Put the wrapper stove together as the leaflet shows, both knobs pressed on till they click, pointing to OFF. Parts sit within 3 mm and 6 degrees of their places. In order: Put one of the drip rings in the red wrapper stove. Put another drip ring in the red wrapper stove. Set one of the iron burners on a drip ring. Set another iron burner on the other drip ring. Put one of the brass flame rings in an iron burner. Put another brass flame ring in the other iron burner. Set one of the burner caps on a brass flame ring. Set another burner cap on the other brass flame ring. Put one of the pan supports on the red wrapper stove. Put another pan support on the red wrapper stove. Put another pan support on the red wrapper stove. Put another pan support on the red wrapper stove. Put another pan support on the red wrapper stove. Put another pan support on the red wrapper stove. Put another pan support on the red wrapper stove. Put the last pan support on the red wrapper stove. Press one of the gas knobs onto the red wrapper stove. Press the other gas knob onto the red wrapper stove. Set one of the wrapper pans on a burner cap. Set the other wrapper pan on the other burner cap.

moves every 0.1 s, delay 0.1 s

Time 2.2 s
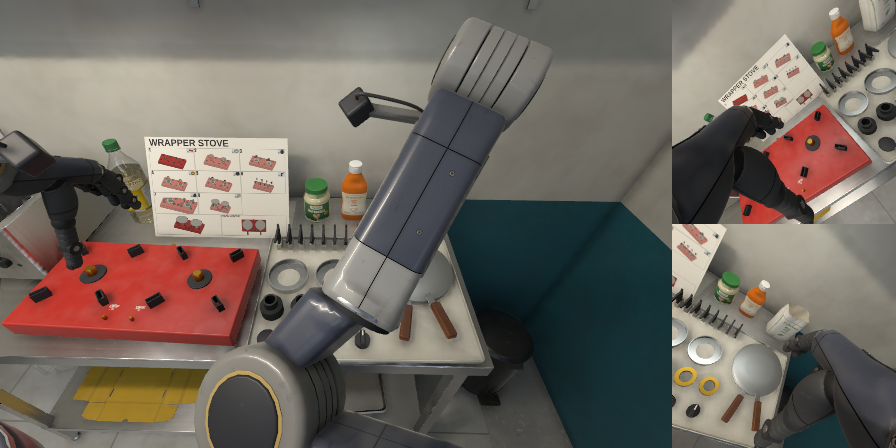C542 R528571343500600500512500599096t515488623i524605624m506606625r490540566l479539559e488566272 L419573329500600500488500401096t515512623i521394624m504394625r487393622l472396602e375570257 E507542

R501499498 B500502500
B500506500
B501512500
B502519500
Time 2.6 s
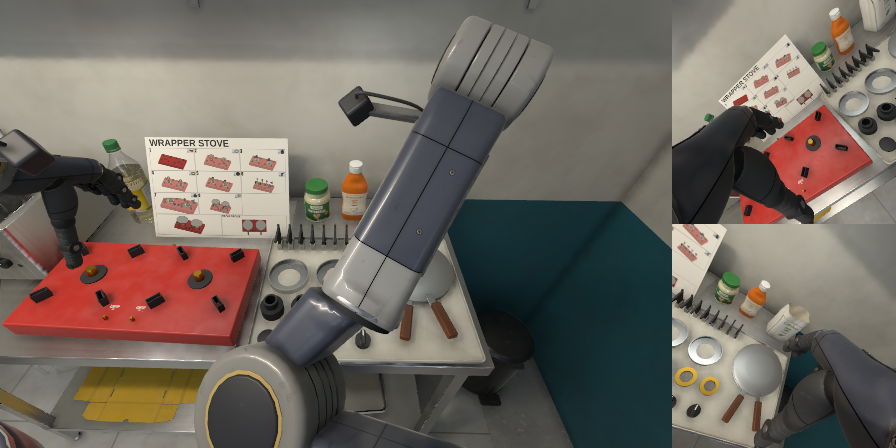C542 R527571343500600500512500599096t515488623i524605624m506606625r490540566l479539559e487566272 L419572329500600500488500401096t515512623i521394624m504394625r487393622l472396602e374570258 E507542

B502525499
B502530499
B502535499
B502540499
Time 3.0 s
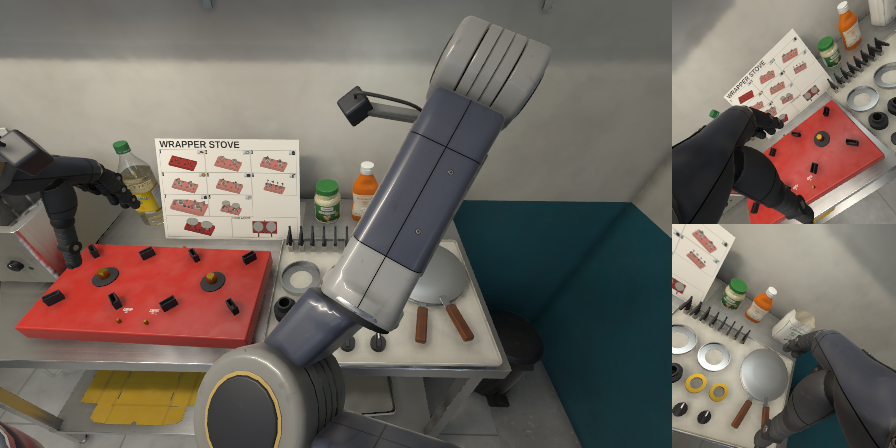C542 R527571343500600500512500599096t515488623i524605624m506606625r490540566l479539559e487566271 L419573329500600500488500401096t515512623i521394624m504394625r487393622l472396602e375570257 E507542

B503544499
B503547499
B503551499
B504554499
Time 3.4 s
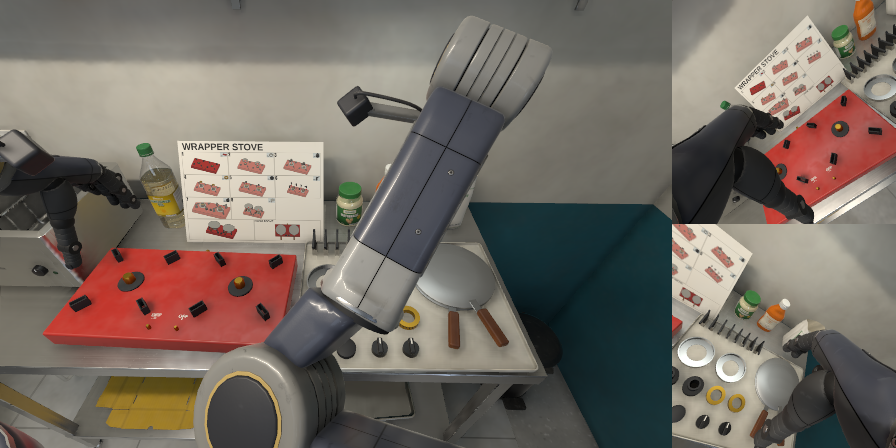C542 R527571343500600500512500599096t515488623i524605624m506606625r490540566l479539559e487566272 L419573329500600500488500401096t515512623i521394624m504394625r487393622l472396602e375570258 E507542

B504556499
B504557499
B503558499
B504559499
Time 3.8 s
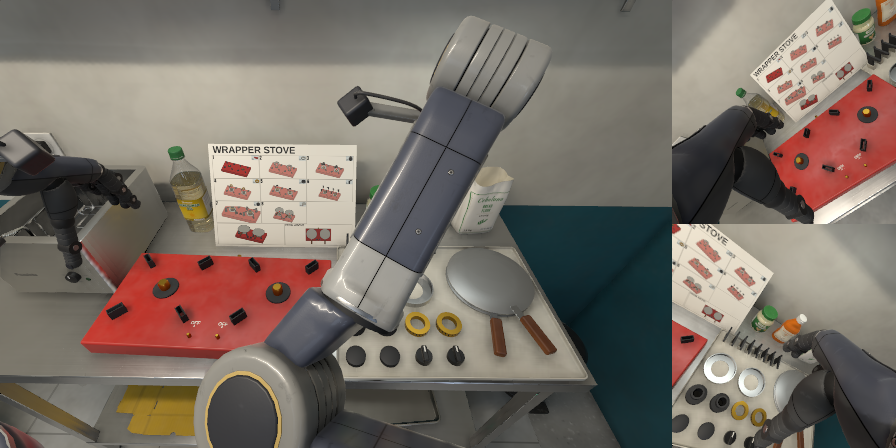C542 R527571343500600500512500599096t515488623i524605624m506606625r490540566l479539559e488566271 L419573329500600500488500401096t515512623i521394624m504394625r487393622l472396602e375570257 E507542

B504558499
B504557499
B503555498
B503553498
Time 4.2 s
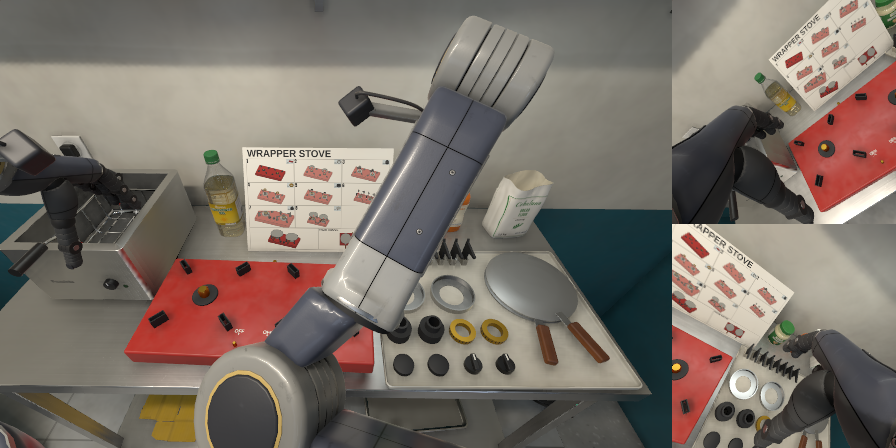C542 R528571343500600500512500599096t515488623i524605624m506606625r490540566l479539559e485566272 L419573329500600500488500401096t515512623i521394624m504394625r487393622l472396602e372570258 E507542

B503550499
B504546499
B503542499
B502538499
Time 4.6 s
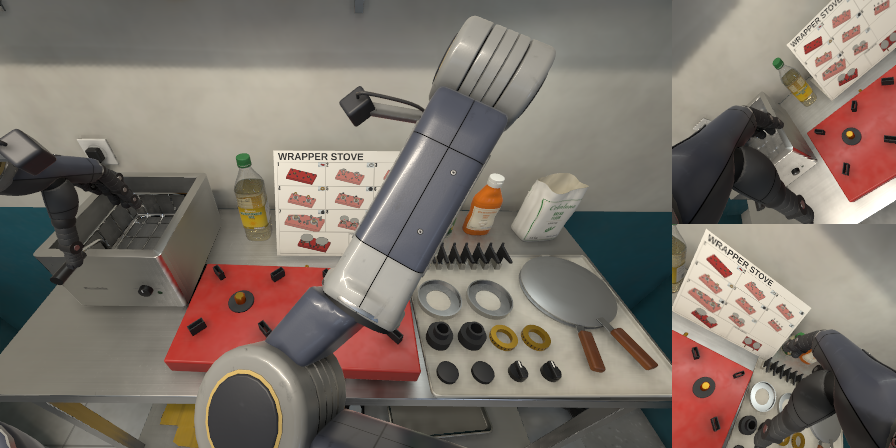C542 R528570343500600500512500599096t515488623i524605624m506606625r490540566l479539559e489566272 L419573329500600500488500401096t515512623i521394624m504394625r487393622l472396602e376570258 E507542

B502533500
B502528500
B502522500
B501516499
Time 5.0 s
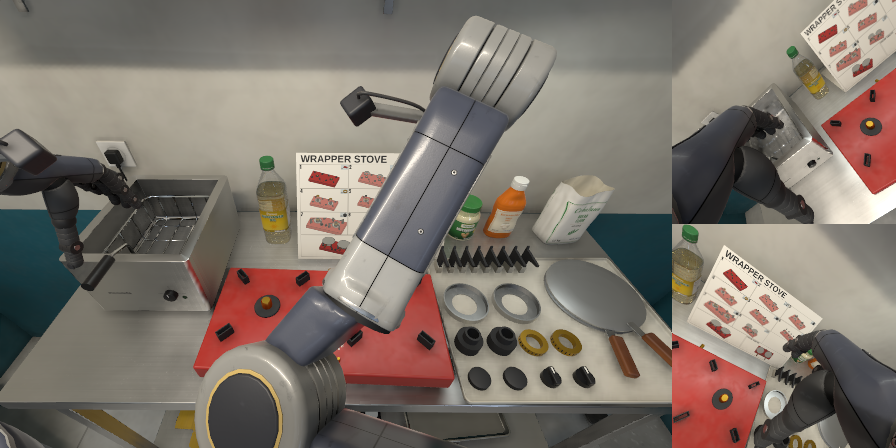C542 R528571343500600500512500599096t515488623i524605624m506606625r490540566l479539559e489566272 L420573329500600500488500401096t515512623i521394624m504394625r487393622l472396602e376570258 E507542

B501510499
hold
hold
hold
